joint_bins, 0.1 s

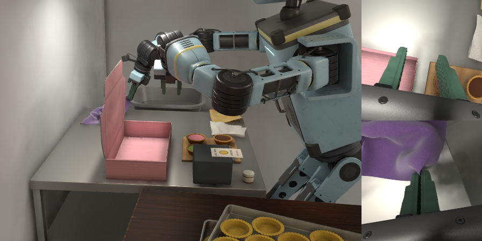R joints 107 23 -87 72 64 -80 63, 673 -168 80, 36 -11 -92, -21 -98 3, 2. L joints 105 38 -71 102 100 -79 -29, 499 83 182, 0 -50 -87, -100 2 -1, 41. Torso joints 433. Base. Camera 460 1450 580, 0 -94 -35, -100 -1 3

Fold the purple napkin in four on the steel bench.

131 133 130 136 132 127 117 0 128 128 128 128 128 128 128 94 128 128 128 128
